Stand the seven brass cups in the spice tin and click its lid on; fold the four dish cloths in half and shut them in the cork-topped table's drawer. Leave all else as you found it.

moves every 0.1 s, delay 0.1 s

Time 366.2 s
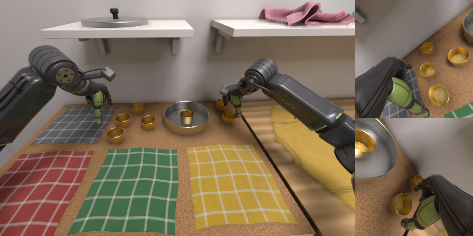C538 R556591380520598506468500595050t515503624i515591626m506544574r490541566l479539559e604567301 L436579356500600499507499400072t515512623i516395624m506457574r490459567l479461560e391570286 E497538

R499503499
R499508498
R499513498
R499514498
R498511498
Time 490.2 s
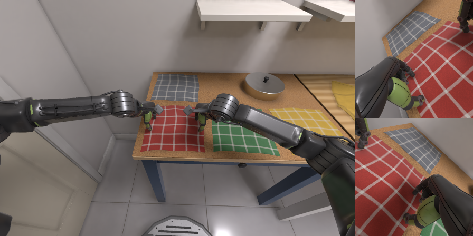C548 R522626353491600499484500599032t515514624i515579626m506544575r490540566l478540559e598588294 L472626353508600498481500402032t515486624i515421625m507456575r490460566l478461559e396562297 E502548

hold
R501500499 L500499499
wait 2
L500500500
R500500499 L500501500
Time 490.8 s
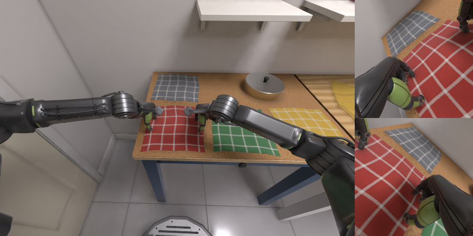C548 R522626353491600499484500599032t515514624i515579626m506544575r490540566l478540559e598588294 L472627353508600499481500402032t515486624i515421625m507456575r490460566l478461559e396562297 E502548

L500501499
hold
Ri499500500
hold
Rt500505501i499495500 Lt500495500i500505500
Ri500495500
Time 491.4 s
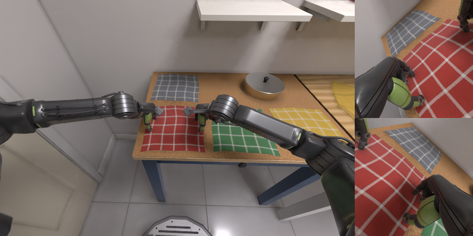C548 R522626353491600499484500599032t515515624i515579626m506544575r490540566l478540559e598588294 L472627353508600498481500402031t515485624i515421625m507456575r490460566l478461559e396563297 E502548

Rt500505500i500494500 Lt500495500i500505500
Rt500506500i500494500 Lt500495500i500504500
Ri500494500 Lt500495500i500504500
Ri500493500 Li500504500
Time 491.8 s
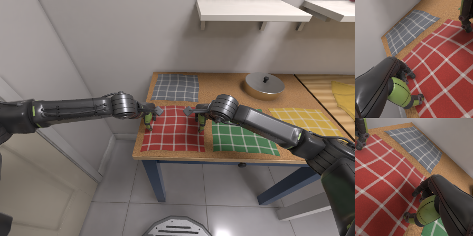C548 R522626353492600499484500599027t515516625i515572626m506544575r490540566l478540559e598588294 L472627354508600498481500402025t515482625i515427625m507456575r490460566l478461559e396563297 E502548

Rt500502499i500493499 Lt500495500i500504501
Ri500493499 Lt500494499i500504500
Ri500493499 Lt500494500i500505500
Lt500494500i500506500
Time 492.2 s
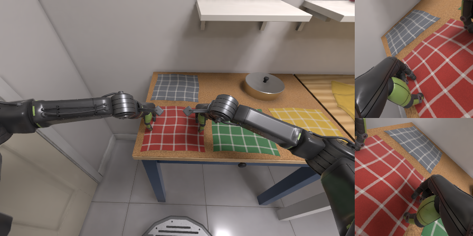C548 R522626353492600499484500599024t515516624i515566625m506544575r490540566l478540559e598588294 L472627354508600498481500402020t515479625i515431626m507456575r490460566l478461559e396563297 E502548

Rt500502500i500496500 Lt500495500i500505500
Ri500496500 Lt500493500i500506500
Ri500496500 Lt500492499i501506500
Ri500495500 Lt500496499i501506500
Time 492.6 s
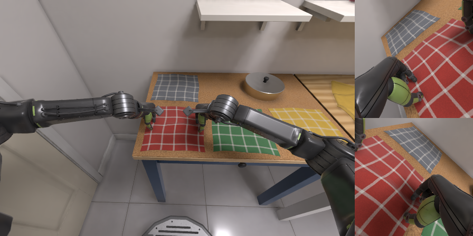C548 R522626353492600499484500599022t515516624i515562626m506544575r490540566l478540559e598588294 L472627354508600498481500402015t515477625i515438626m507456575r490460566l478461559e396562297 E502548

Ri501494500 Lt500498499i501506500
Ri501494500 Li501506500
Ri501492499 Li501506500
Ri501491499 Li501507499
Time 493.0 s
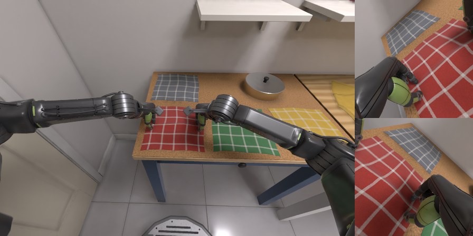C548 R522626353491600499484499599019t515517624i516558627m506544575r490540566l478540559e598588294 L472627354508600498481500402010t515475624i516445626m507456575r490460566l478461559e396563297 E502548

Ri501491499 Li501508498
Ri501492498 Lt500497500i500504499
Rt500504500i500497499 Lt501492499i501505498m500500498r500499499l500500499
Rt501508499i501495498m500500499r500500499 Lt501487497i502509496m500500497r500500497l501500497
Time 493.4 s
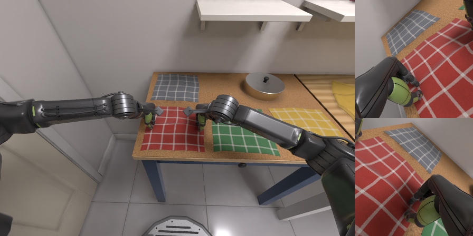C548 R522626353491600499484500599014t515518624i517550625m506544575r490540566l478540559e598588294 L472627353508600498481500402005t515474624i517451625m507456574r490460566l478461559e396563297 E502548

Rt501512498i501492497m500500497r500500497l501500497 Lt501487497i502509496m500500497
Rt500507500i500499500m499500500r500500499l501500500 Lm500500497r500500497l501499497
Rt500506500m500500501r500500501 Lm500500497r500500497l501499497
Rt500504501i500503501 Lt499498501i498496501m500500503r500500503l500500503
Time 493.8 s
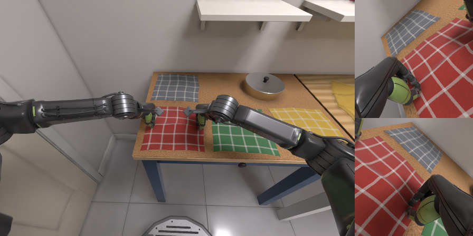C548 R522626353492600499484500599004t515526624i518546624m506544573r490540565l479539558e598588294 L472627353508600498481500402000t515467623i519456623m507456571r491460563l479461556e396563297 E502548

Rt500506500
Rt500507500 Lt500497501i499497501
Rt500508500 Lt500495500i500499501
Rt500505500 Lt500494500
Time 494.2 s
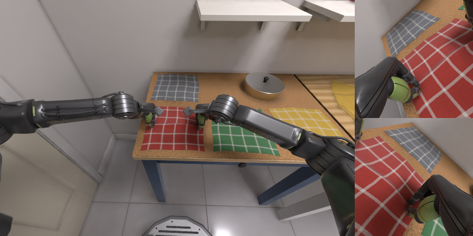C548 R522626353491600499484500599002t515529625i518547624m506544574r490540566l479540559e598588294 L472627354508600499481500402000t515465625i517451625m507456574r491460566l479461559e396563297 E502548

Rt500503499 Lt500494500i500501500
Lt500494500i500502499
Lt500492499
R500499499500500500500t500506499i499503501 L500499500t500491499
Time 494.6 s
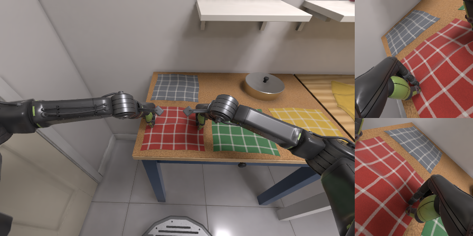C548 R522626353491600499484500599002t515529625i518548624m506544574r490540566l479540559e598588294 L472627354508600498481500402000t515463626i517451625m507456574r491460566l479461559e396563297 E502548

Rt501510498i500498499m500500499r500500499l500500499 Lt500490499
R500499500t501514497i501494498m500500497r500500497l500500497
Ri501493497
Rm500500497r500500497
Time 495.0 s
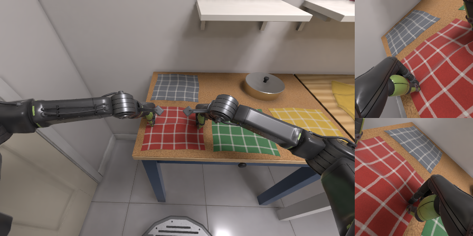C548 R522626352492600498484500599000t515534624i517549625m506544572r490540564l479540557e598588294 L472627354508600498481500402000t514459626i517448626m507456574r491460566l479461559e396562297 E502548

Rt501511497i501492497m500500497r500500497l501500498 Lt501489497i501504499
Rm500500497l501501498 Lt501485495i501508497m500501497r500499498l500500498
Rt501510497m500500497r500500497l500501498 Lt502483495i502511496m500500497r500500497l500500497
Rt501511497m500500497r500500497l500500498 Lt502486495l501500498
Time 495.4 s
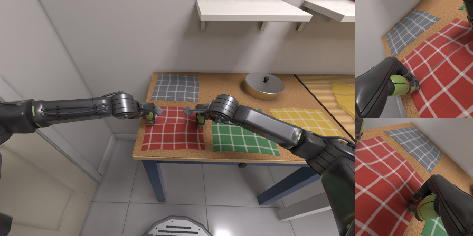C548 R522626352492600498484500599000t515534624i517549625m506544568r490540561l479540555e598588294 L472627353508600498481500402000t514456625i516447626m507456572r491460564l479461558e396562297 E502548

Rm500500497l500500498 L502496499t502497499i501502499r500500499
Rm500500497r500501497l500501498 L502493499t502515501i499484501m500500501r499500502l500500502
Ri502491497m500500497l500501498 L502492499t501532500i498472500m500501503
L501493499t501528499i498473499
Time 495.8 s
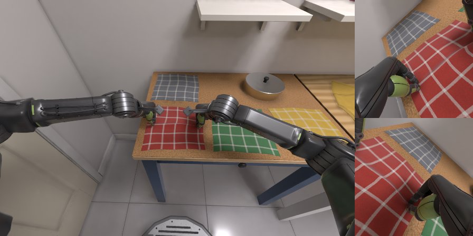C548 R522626352492600498484500599000t515534625i517549625m506544565r490541557l479541552e598588294 L473625353508600499481500402009t515468626i516433627m507456572r490460565l479461558e396562297 E502548

Rt501512497i502490496m500501498r499501499l500501499 Lt499521498r500500501l500500501
Rt501514497i501490496 L500497499t500509498
Rt500514496r500502499 Li500498500
Ri500490496 L500499499t500502500
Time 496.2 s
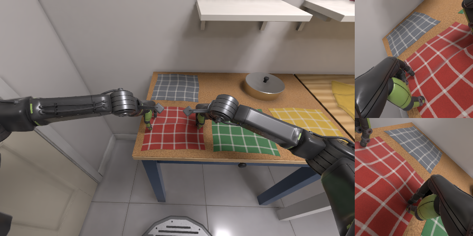C548 R522626352492600498484500599000t516534625i518548625m506545563r490542556l478542551e598588294 L473624353508600499481500402037t515489624i515417625m507457574r490460566l479461559e396561297 E502548

Rt501515496i501489496
hold
Rt501514496
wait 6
L500500499
L500501499
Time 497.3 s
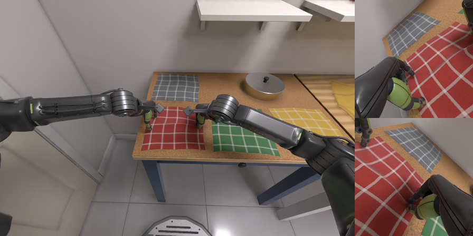C548 R522626352492600498484500599000t516535625i519549625m506545563r490543556l478542551e598588294 L473624353508600499481500402038t515490625i515417625m507457574r490460566l479461559e396561297 E502548

L500502499
L500503499
L500504499
L500504500
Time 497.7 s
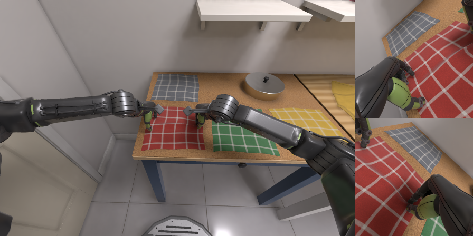C548 R522626352492600498484500599000t516535625i519549625m506545563r490543556l478542551e598588294 L473626353508600498481500402038t515490625i515417625m507457574r490460566l479461559e396562297 E502548

L501503500
L501503499
L500503499
hold
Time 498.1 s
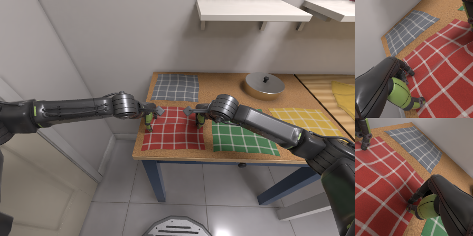C548 R522626352492600498484500599000t516535625i519549625m506545563r490543556l478542551e598588294 L473627354508600499481500402038t515490624i515417625m507457574r490460566l479461559e396563297 E502548

hold
Lt500495500i500505500
hold
Li500505500
Li500505500
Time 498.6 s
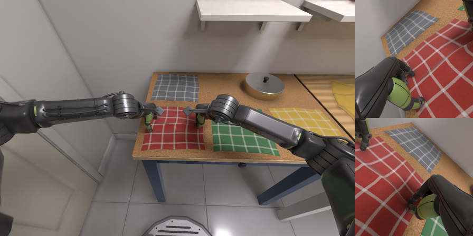C548 R522626353492600498484500599000t516535625i519549625m506545563r490543556l478542551e598588294 L473627354508600498481500402036t515489624i515420626m507457574r490460566l479461559e396563298 E502548

Li500505500
Lt501500500i500505500
Li500506500
Li500506500
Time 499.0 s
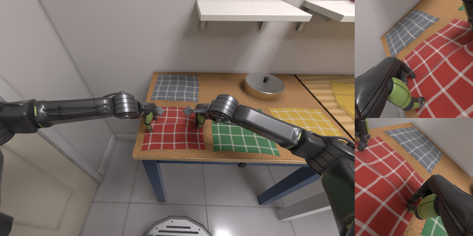C548 R522626352492600498484500599000t516535625i519549625m506545563r490543556l478542551e598588294 L473627354508600499481500402034t515491624i515426626m507457574r490460566l479461559e396563298 E502548

Lt500499500i500506500
Li500507500
Li500508499
Lt500498500i500505499
Lt500492500i501509498m500500499r500500499
Lt501488499i502511497m500500497r500500497l500500498
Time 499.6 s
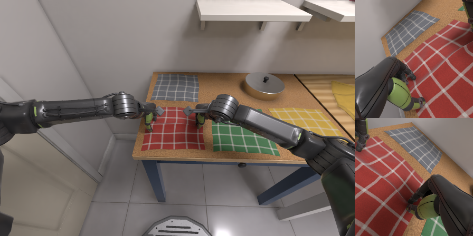C548 R522626352492600498484500599000t516535625i519549625m506545563r490543556l478542551e598588294 L473627354508600499481500402031t515490624i515431625m507457574r490460566l479461559e396563298 E502548

Lt501486499i502512497l501500497
Lm500500497r500500497
Lt501487499i501505499m500500497r500500497l501499497
Lt500500501i499496503m499500503r500500503l500500503
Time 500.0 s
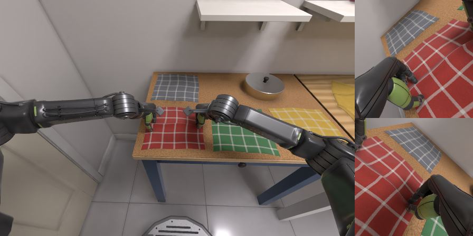C548 R522626353492600499484500599000t516535625i519549625m506545563r490543556l478542551e598588294 L473627354508600498481500402019t515484624i517443622m507457570r490460563l479461556e396563298 E502548

Lt500501500
L500502500i499497502
Li500503501
Li500504500
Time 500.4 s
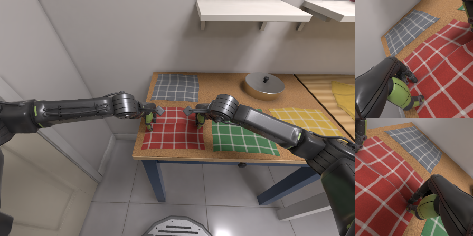C548 R522626353491600498484500599000t516535625i519549625m506545563r490543556l478542551e598588294 L473627354508600498481500402022t515486624i516440626m506457574r490460566l479461560e396563298 E502548

Li500505500
Li501507499
hold
Lt500496500i501504499
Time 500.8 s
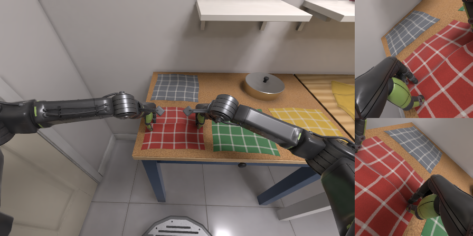C548 R522626352491600498484500599000t516535625i519549625m506545563r490543556l478542551e598588294 L473627354509600499481501402021t515486624i516443626m506457574r490460566l479461560e396563298 E502548

Lt500491499i501508497r500499499l500500499
Lt501486499i502512496m501500497r500500497l500500497
Lt501485498i502512495l501500497
Li501507497m500500497r500500497
